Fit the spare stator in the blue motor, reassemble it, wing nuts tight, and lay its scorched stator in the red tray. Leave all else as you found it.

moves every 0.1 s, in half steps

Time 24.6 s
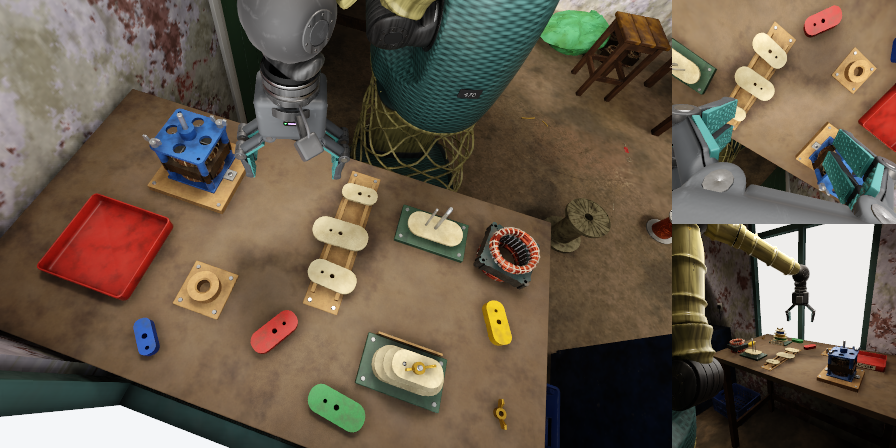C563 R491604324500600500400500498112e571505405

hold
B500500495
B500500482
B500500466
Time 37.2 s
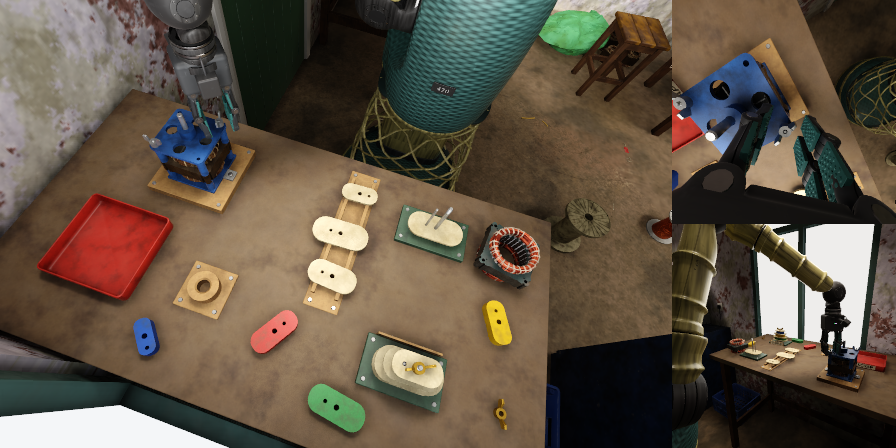C563 R452626365500600500591500542040e545507413

R502496501
hold
R498500499500500500460
R500500500500498500500
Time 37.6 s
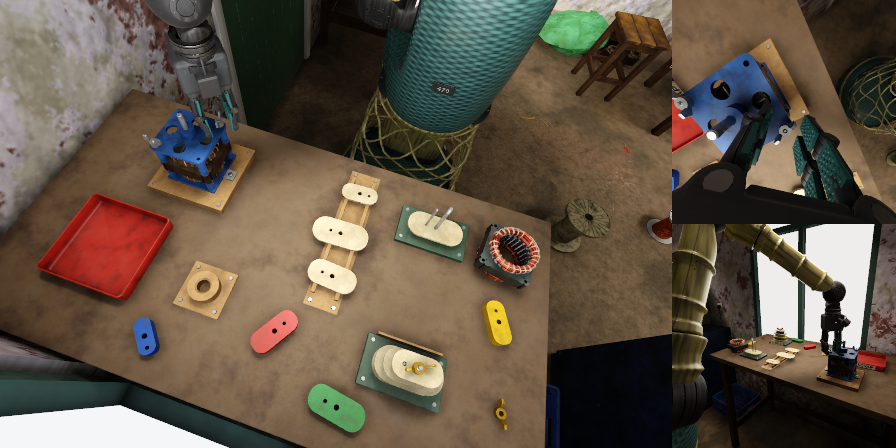C563 R452626365500600500591500542030e545507413

R502498501500488500500
R500498500500452500500
R498496499500414500500
R498496499500396500500e424468581
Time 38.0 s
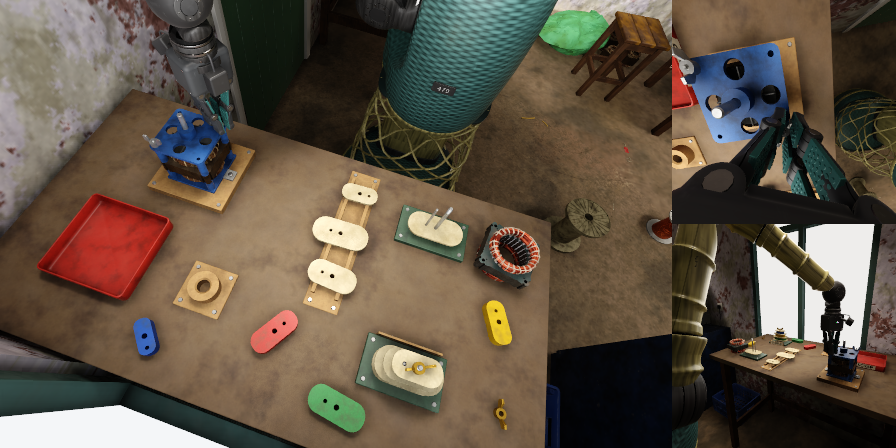C563 R452626365500600500563500577008e539504420

R500496500500396500500
R500494500498408499500
R497494501498424499500
R497492501500442500500
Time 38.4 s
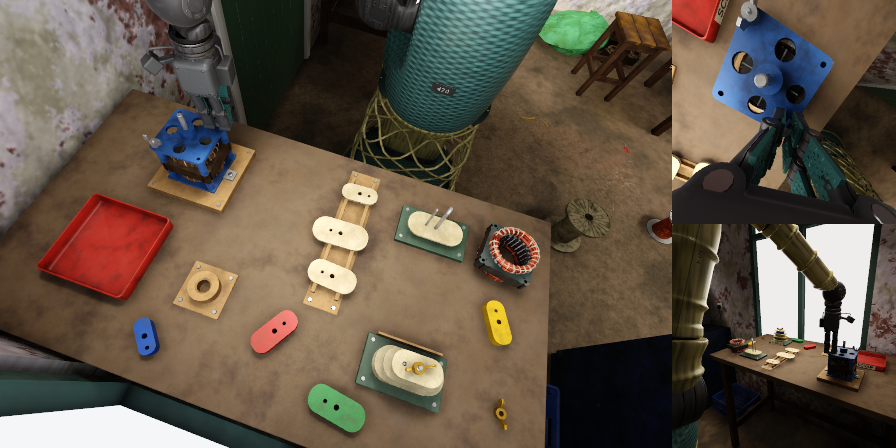C563 R452625365500600500504500600008e524500435

R500494500500460500500
R500498500500478500500
hold
hold
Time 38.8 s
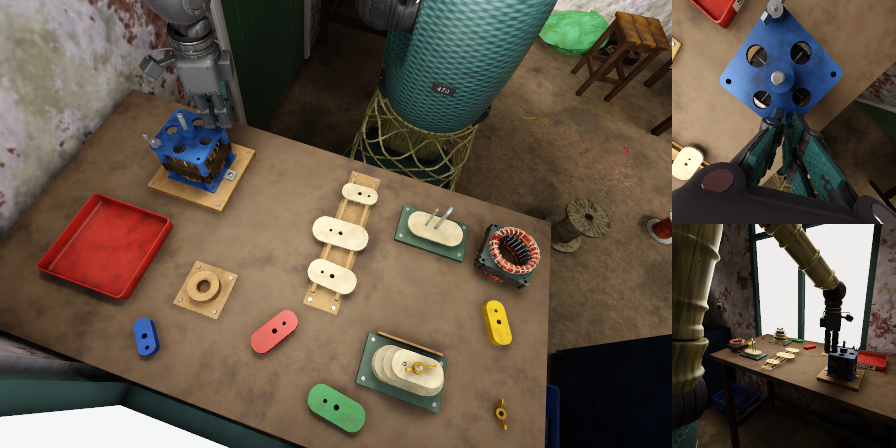C563 R452625365500600499490501599008e519499439

R500478500
R502458496
R504452480499506502500
R508462460500510500500
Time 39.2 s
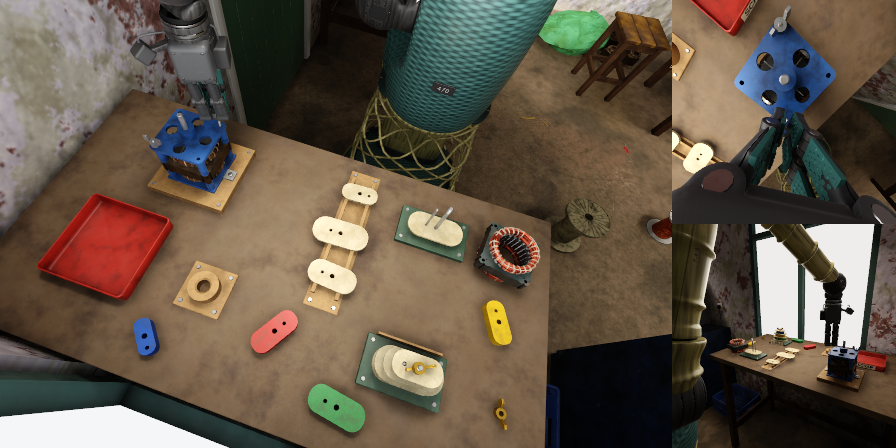C563 R452617362500600499493501600008e522498441

R510482433500516500500
R511498414500520500500
R513508404500524500500
R514516402500524500500
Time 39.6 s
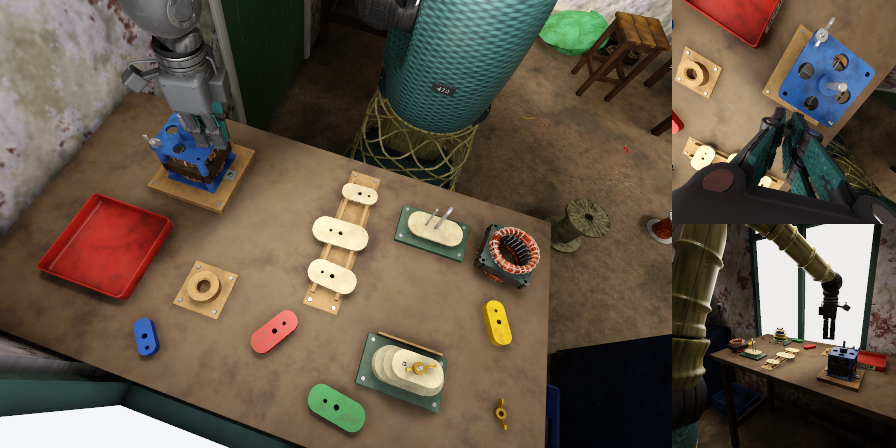C563 R455616343500600500508500600008e526503426

R512532408498524499500
R512546412498522499500
R512562423497520501500
R510572433499518502500
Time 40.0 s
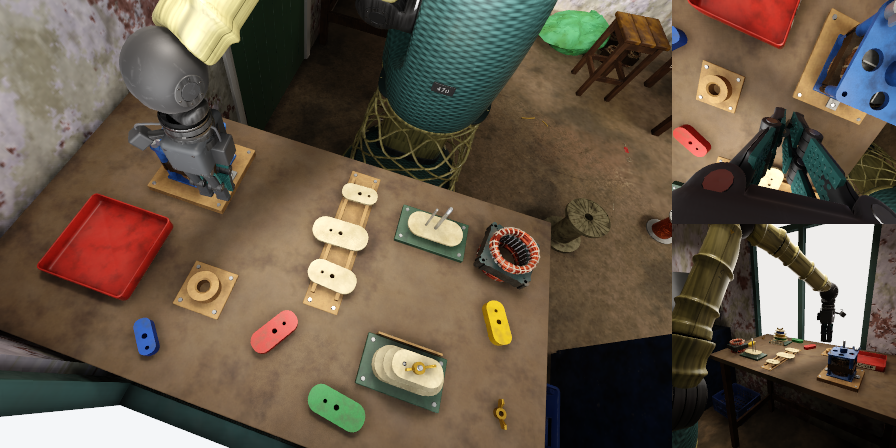C563 R457626327500600500523500597008e527512408

R507578445498514499500
R506582459498510499500
R503584477
R502580490499502502500
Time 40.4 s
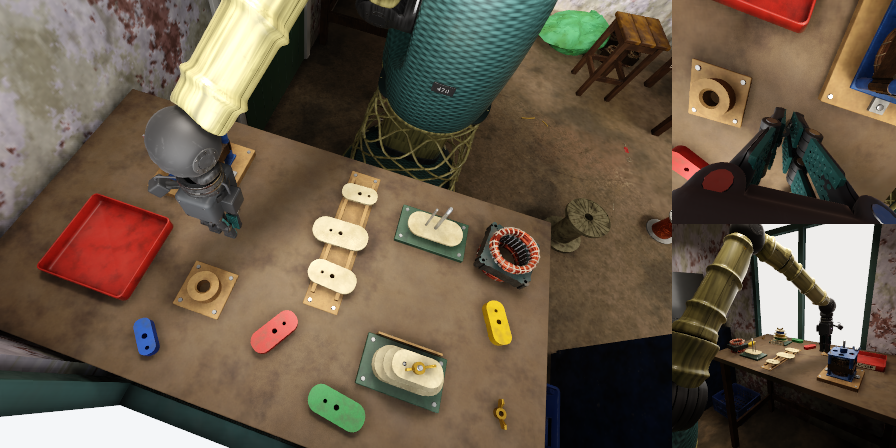C563 R458646317500600500530500595008e524521395

R501570498
R499556502
R499540502
R502526501
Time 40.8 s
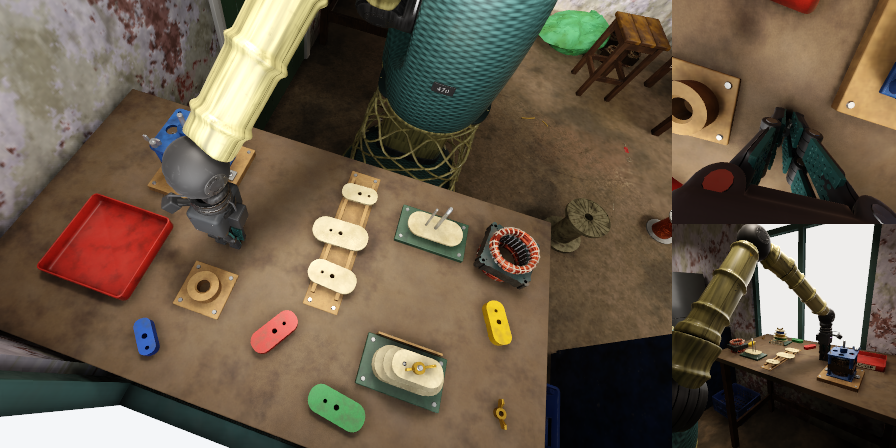C563 R458657317500600500531500595008e522526390

R502514501
hold
hold
R502504501501500498527
R502500501
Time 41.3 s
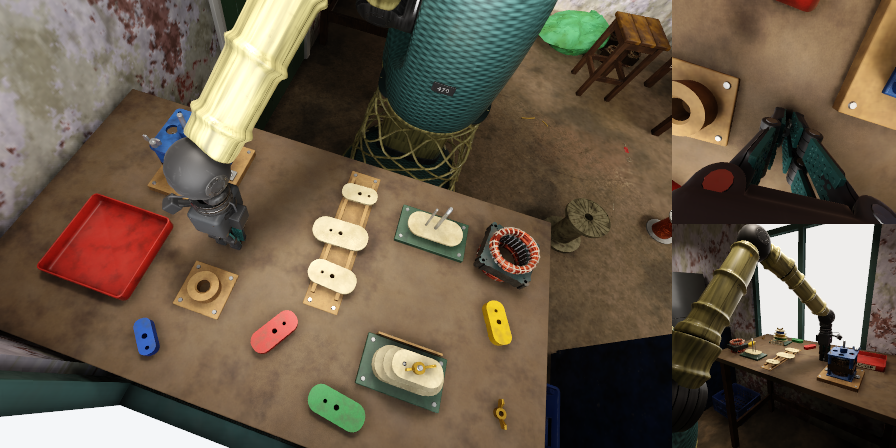C563 R458657317500600500531500595011e521526389

hold
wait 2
R499502502
hold
hold
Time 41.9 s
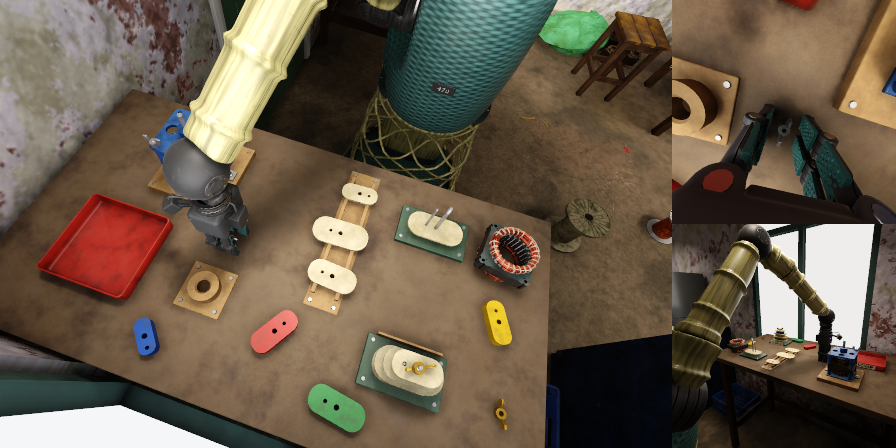C563 R458657317500600500531500595035e521526389

R499480502
R498454504
R496426505
R495410507499500502504
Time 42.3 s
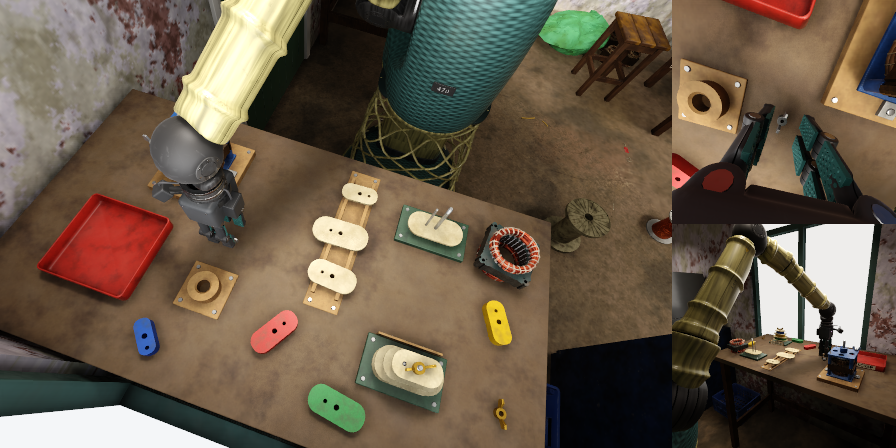C563 R458645318500600500531500595036e523522393

R486404514
R478406523
R467412534
R457420543e481468551
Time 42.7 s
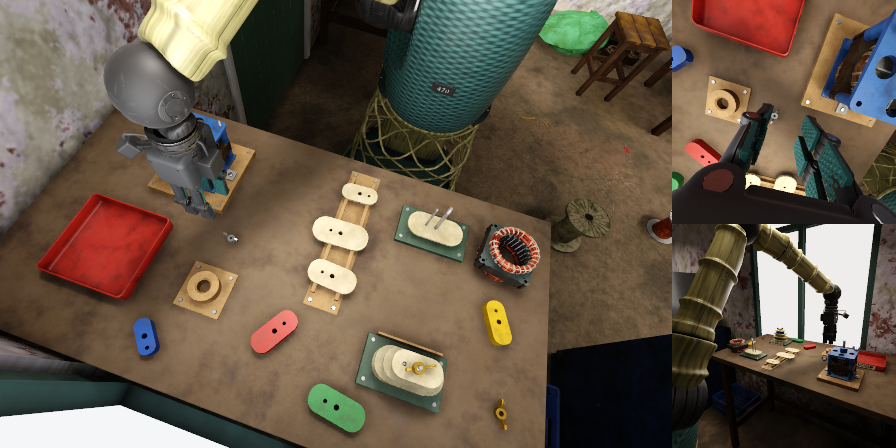C563 R452625324499600499530501595040e525515403

R449428551e475472550
R442438556
R440452562
R437462565
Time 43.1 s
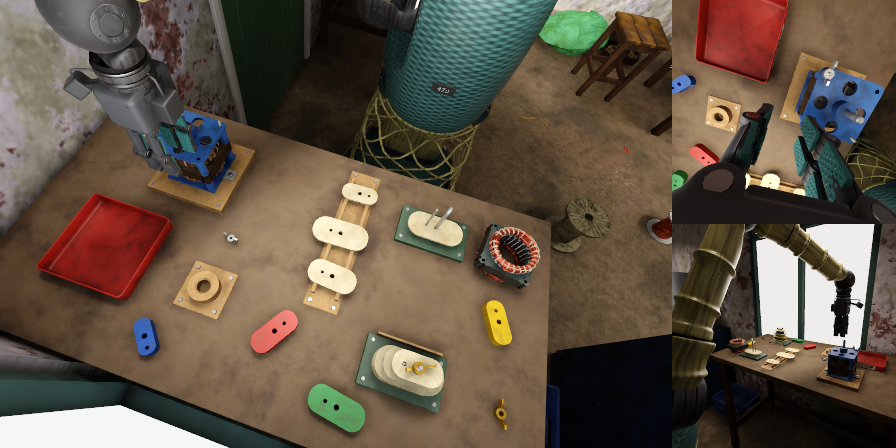C563 R439613337500600499531501595040e520509414

R438468563
R442476558
R456490545
R469506533
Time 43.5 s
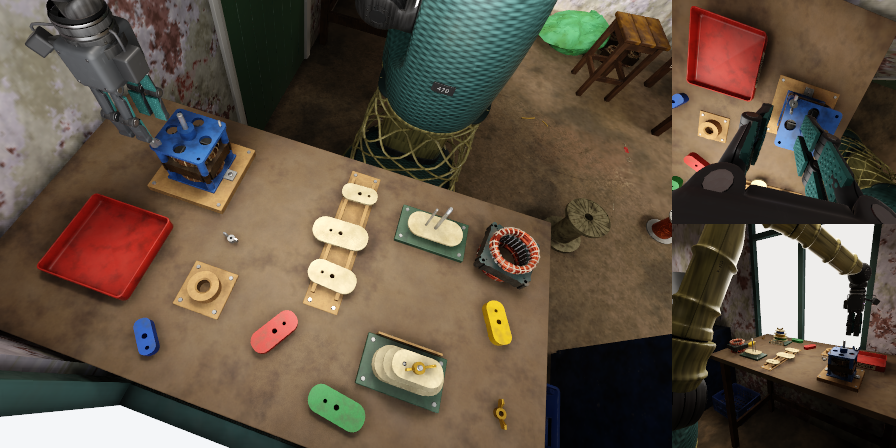C563 R428609348500600499531501595040e513507422

R475532524
R482554518
R489562511
R498554504500500500500
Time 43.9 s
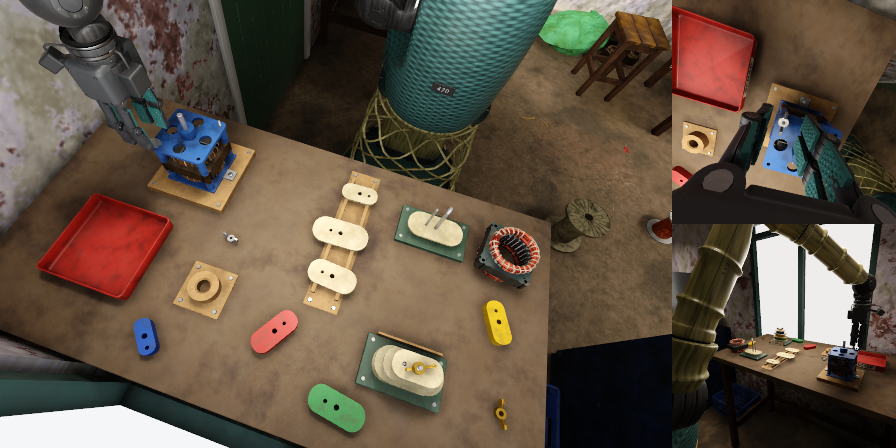C563 R424621352500600500531500595040e508508421

R503542499
R503534497
R501518498
hold
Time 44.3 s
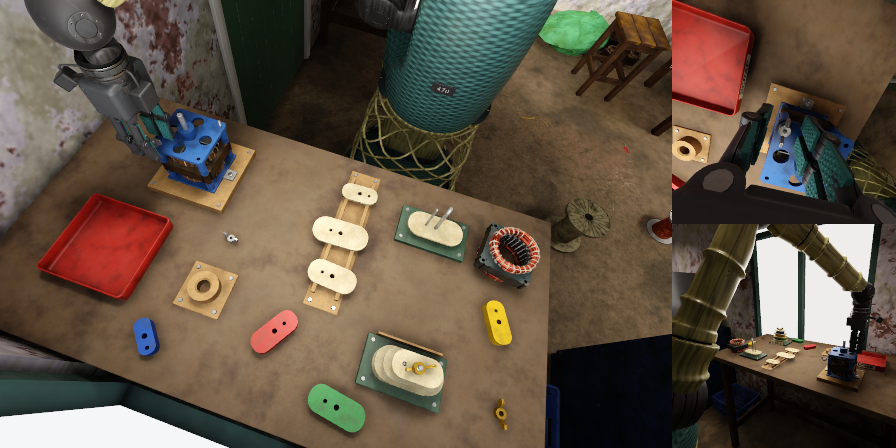C563 R424626351500600500531500595040e506510418

R502498501500500500460
R500500500
R500500500
hold
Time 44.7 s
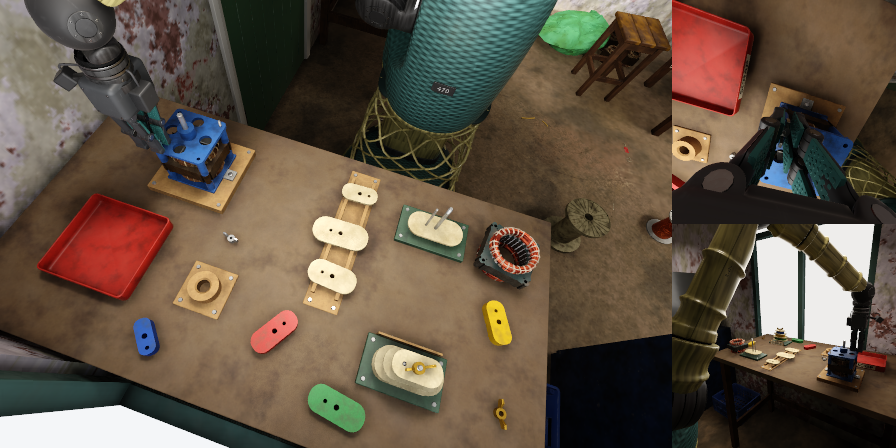C563 R424626351500600500531500595010e506510418

hold
hold
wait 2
R501498498500484500500
R501498498500466500500
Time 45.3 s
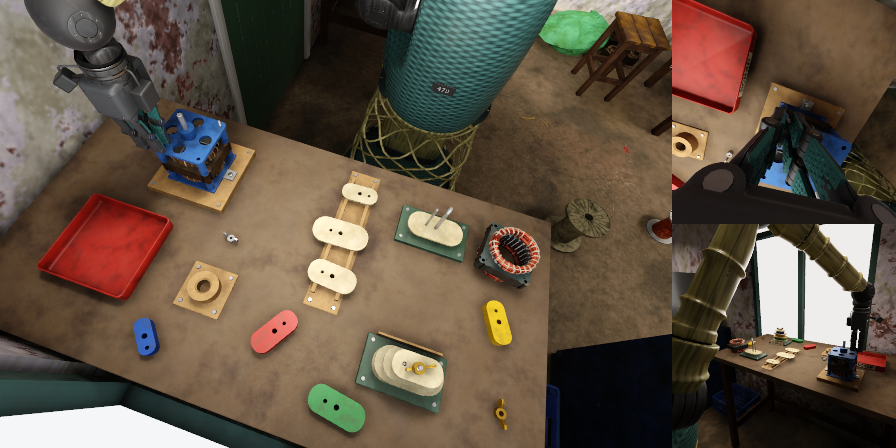C563 R424626351500600500523500597009e505510419

R500498500500448500500
R500500500500434500500
R500500500500428500500
R500500500498426499500
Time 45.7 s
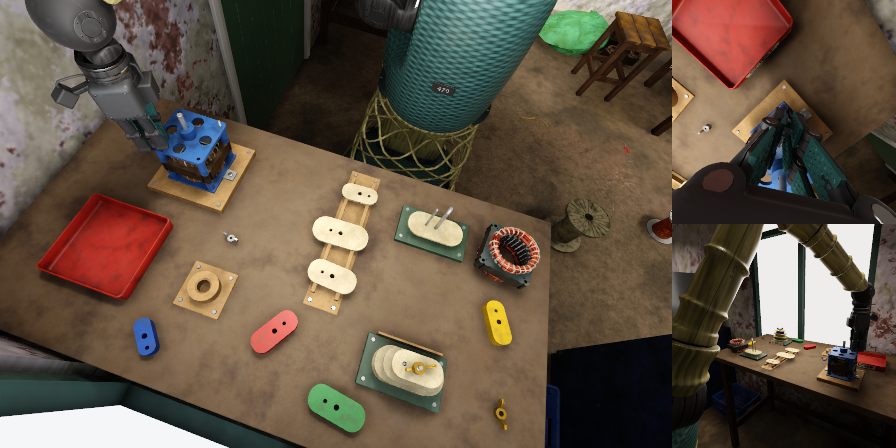C563 R424626351500600500474500596008e497509427

R500500500498426499500
R499500502500428500500e442506552
R499500502500428500500
R499500502499432497500
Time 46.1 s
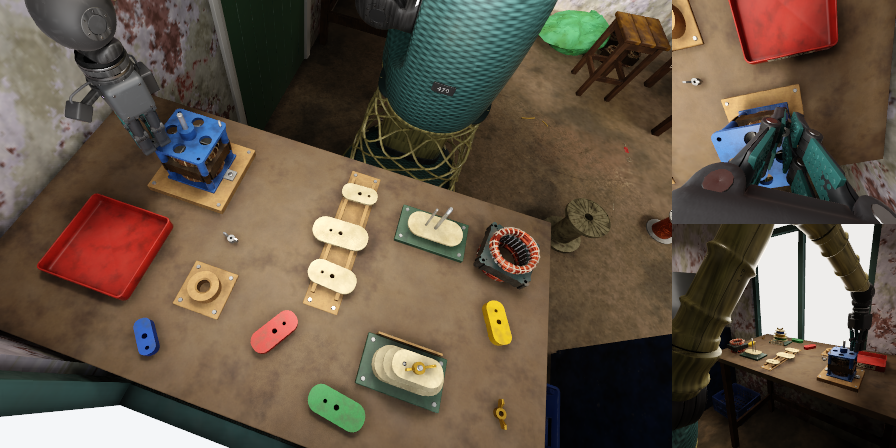C563 R424626351500600500427500568008e486511438

R499500502499458497500
R499500502500486500500
hold
hold
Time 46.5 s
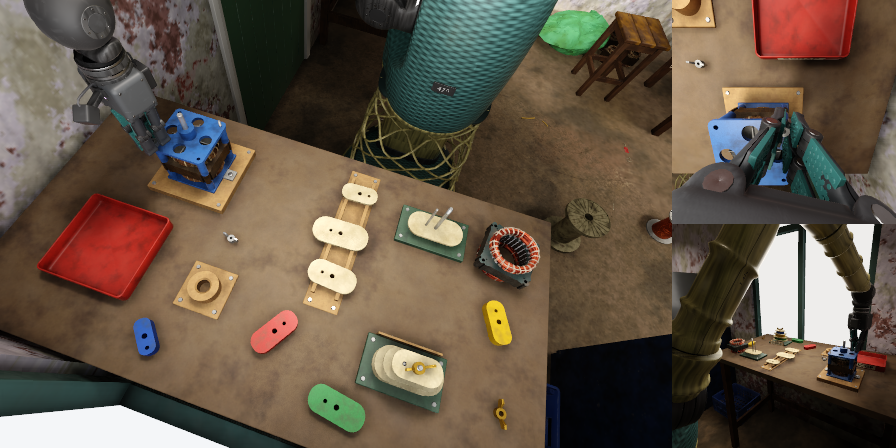C563 R424626351500600500419501558008e481512441

R499500502500548500531
R499500502500594500500
R503500499500612500500
R504500495502612501500
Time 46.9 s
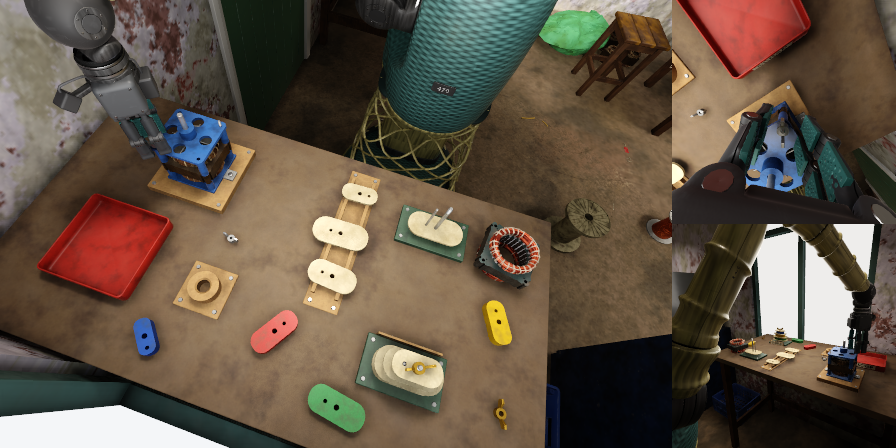C563 R424626352501600500471501596039e492509432

R501500498502610501500
R501500498499610502500
R502498501499610502500
R498498504500602500500e557516439
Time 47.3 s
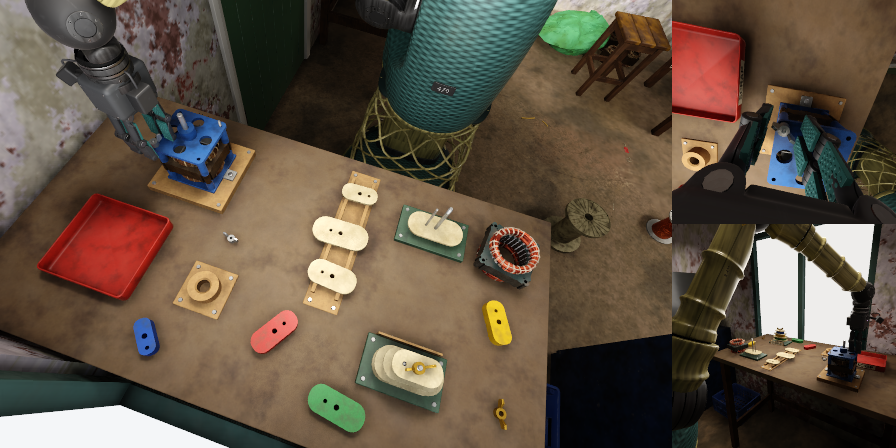C563 R424626352500600500551500586039e509511415

R474494522500564500500
R446490536
R432492503500504500500
R442498451500502500500
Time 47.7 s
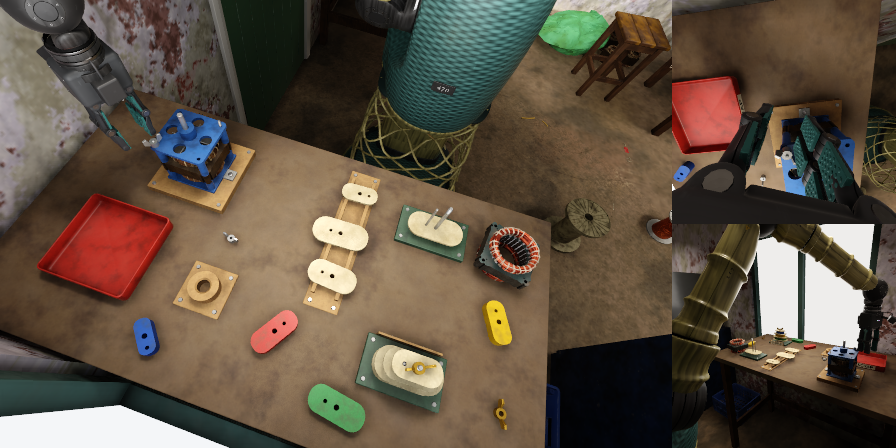C563 R413625353500600500568500574039e507514412

R490502429
R538500438500502500500
R562494448499504502500
R565498453
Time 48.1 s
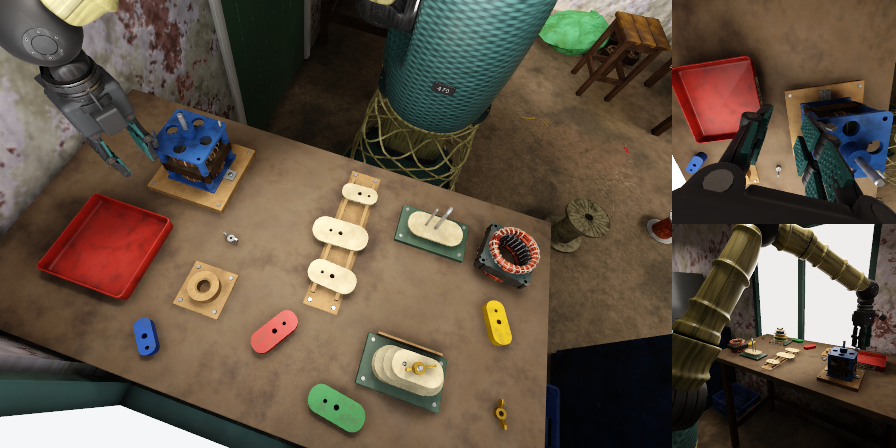C563 R420625340500600500569500572039e509518404

R559502492500502500500
R550500537498502499500
R510496560498504499500
R466496562
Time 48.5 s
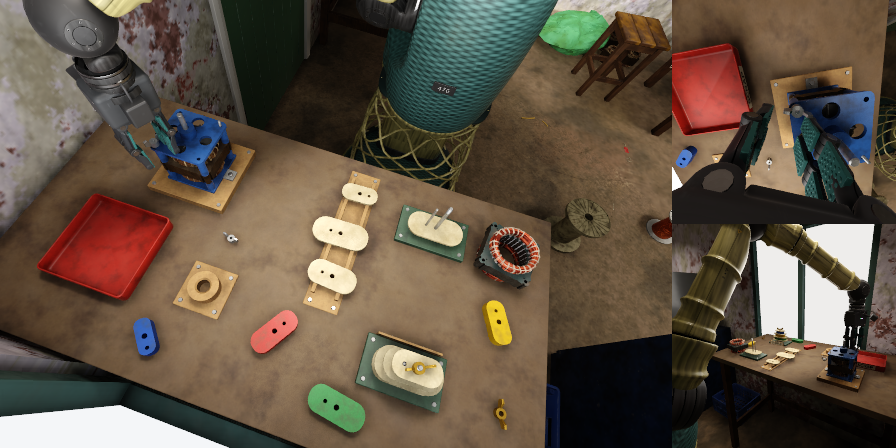C563 R426624347500600499571501571039e517514407

R439502559501502498500
R436500556500502500500
R441496513502502501500
R450496464502504501500
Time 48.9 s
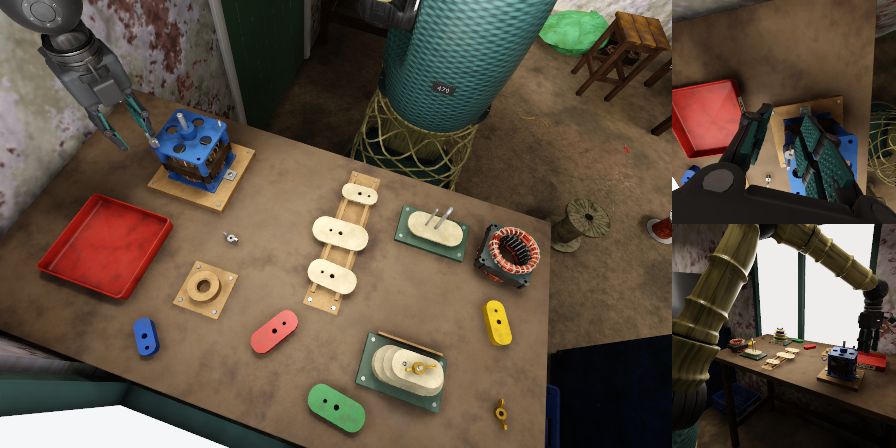C563 R413624353500600500572500570040e507514410

R487502441
R533502440499504502500
R559496440
R564498444499502502500
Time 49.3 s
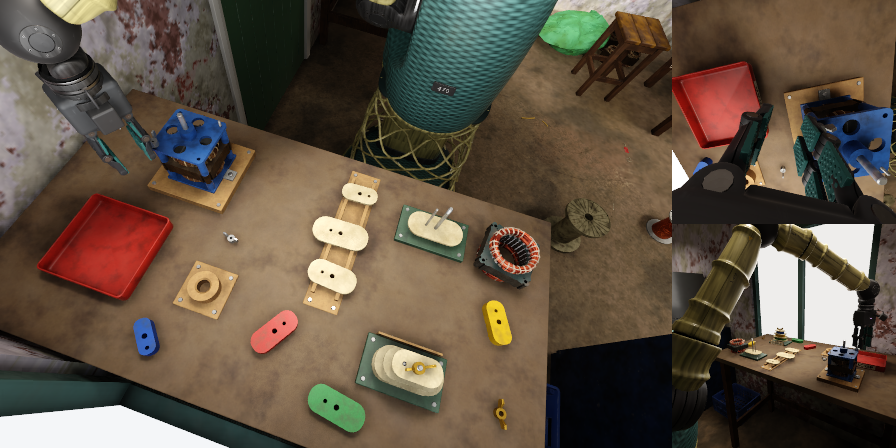C563 R419624340500600500573501568039e510518403

R560502486500504500500
R553500534
R514494560
R469496565500504500500
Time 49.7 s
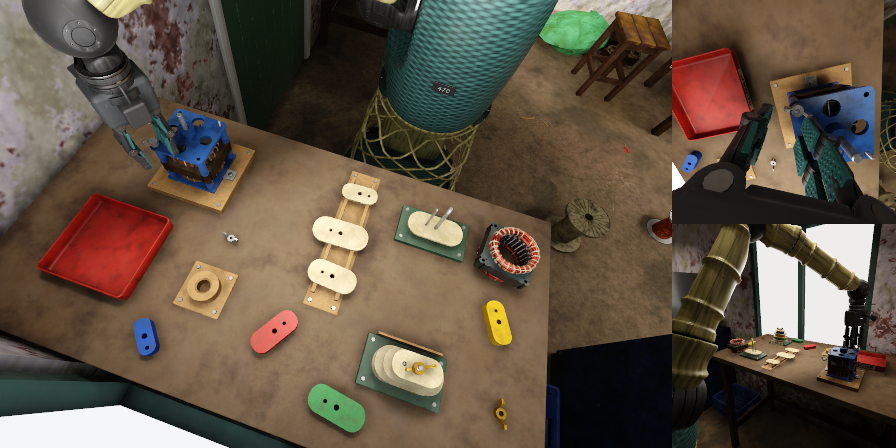C563 R426624347499600499575501566039e518514406

R443502565
R439502559501502498500
R441496517500504500500
R448498468
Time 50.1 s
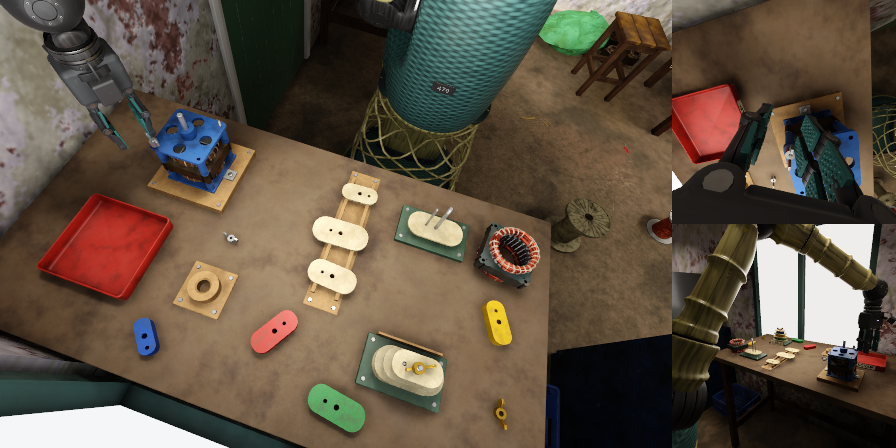C563 R415624355500600499577501564040e509514409

R486502440502502501500
R527502438500504500500
R553496438499504502500
R558496442
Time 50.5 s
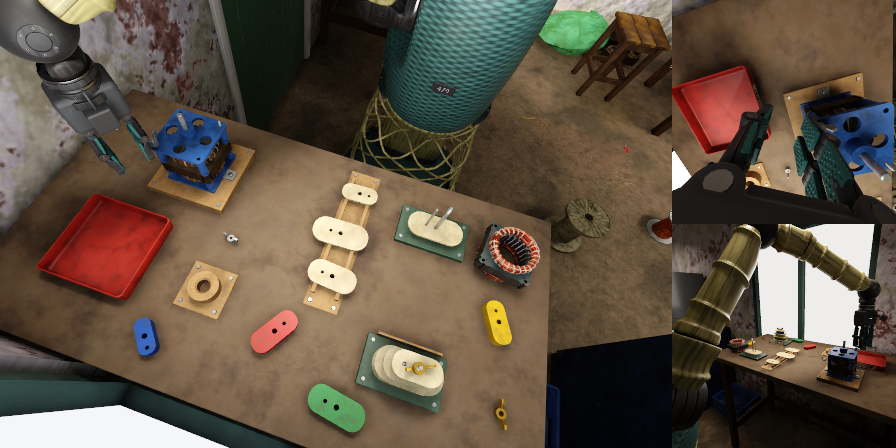C563 R419624340500600500578500563039e511519402

R559502483500502500500
R555502529500504500500
R519496560
R475496567498504499500
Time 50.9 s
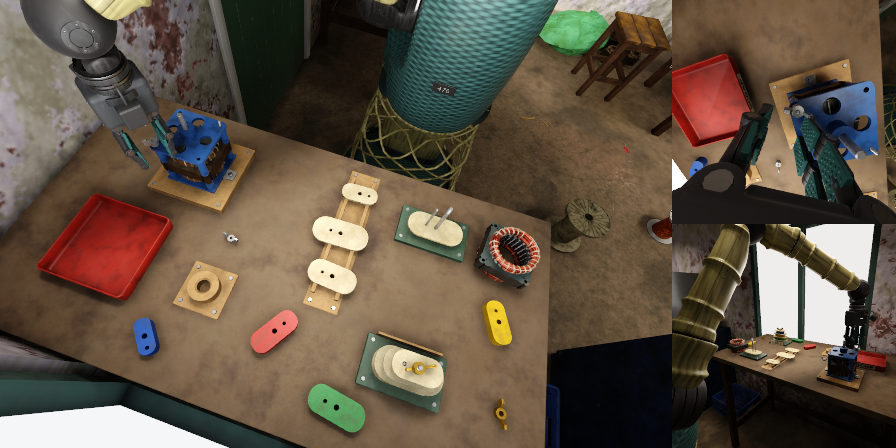C563 R426624346499600499579501561039e519515404

R448502570
R441500565501504498500
R442496520
R447498472502502501500
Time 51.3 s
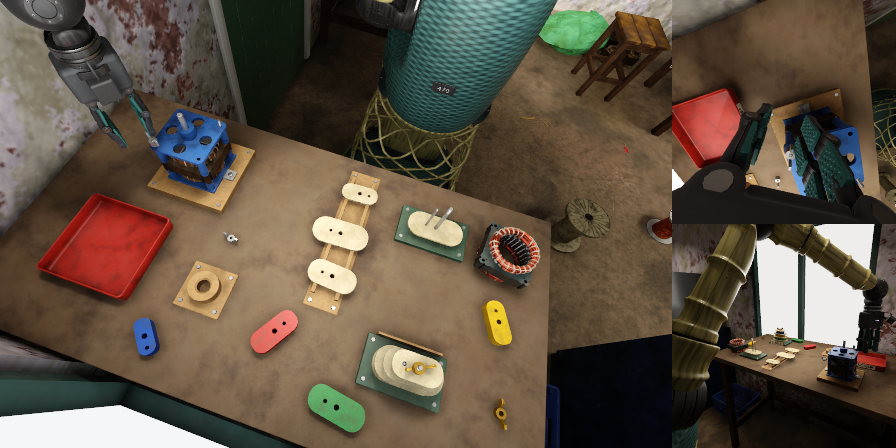C563 R413624355500600499581500559040e510514409

R482504443502504501500
R525502434
R549494432499502502500
R553496438499504502500
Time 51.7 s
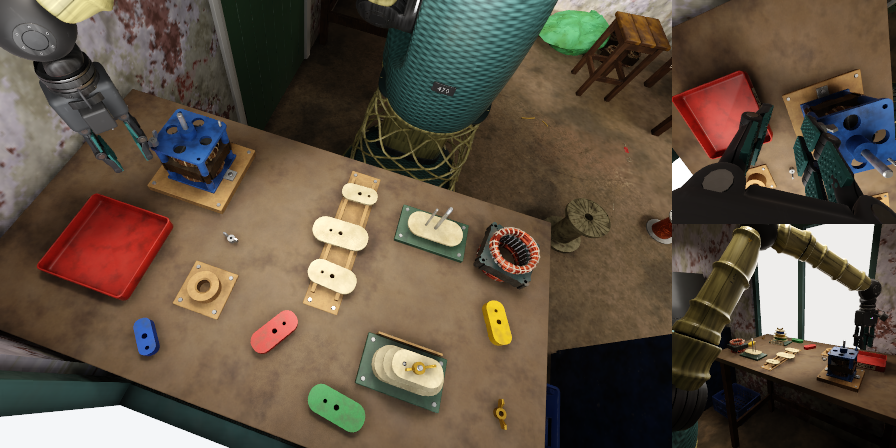C563 R418624341500600500582500557039e511519401

R558502480
R559502524500502500500
R526496552498504499500
R484496554498506499500
